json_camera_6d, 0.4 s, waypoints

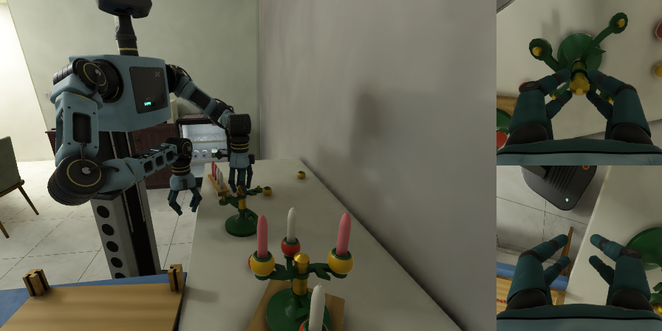R -220 149 858, 2 94 35, 92 -15 37, 30, tips 19 -23 131, 19 23 131, -19 23 131, -19 -23 131. L -24 76 855, 2 94 35, 30 -34 89, 22, tips 19 19 131, 19 -19 131, -19 -19 131, -19 19 131. Base. Camera 532, -2 -94 -35
{"right": {"position": [-0.220, 0.149, 0.858], "rotation": [-0.400, -0.316, 0.860, 0.916, -0.154, 0.369], "gripper": 0.030, "thumb": [0.019, -0.023, 0.131], "index": [0.019, 0.023, 0.131], "middle": [-0.019, 0.023, 0.131], "ring": [-0.019, -0.023, 0.131]}, "left": {"position": [-0.024, 0.076, 0.855], "rotation": [-0.954, -0.082, 0.290, 0.300, -0.337, 0.892], "gripper": 0.022, "thumb": [0.019, 0.019, 0.131], "index": [0.019, -0.019, 0.131], "middle": [-0.019, -0.019, 0.131], "ring": [-0.019, 0.019, 0.131]}, "base": [0.000, 0.000, 0.000]}

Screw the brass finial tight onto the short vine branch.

{"right": {"position": [-0.220, 0.149, 0.858], "rotation": [-0.385, -0.317, 0.867, 0.923, -0.150, 0.355], "gripper": 0.030, "thumb": [0.019, -0.023, 0.131], "index": [0.019, 0.023, 0.132], "middle": [-0.019, 0.024, 0.130], "ring": [-0.019, -0.024, 0.130]}, "left": {"position": [-0.023, 0.075, 0.854], "rotation": [-0.974, -0.057, 0.221, 0.227, -0.343, 0.911], "gripper": 0.019, "thumb": [0.019, 0.016, 0.131], "index": [0.019, -0.017, 0.131], "middle": [-0.019, -0.017, 0.131], "ring": [-0.019, 0.017, 0.131]}, "base": [0.000, -0.001, 0.000]}
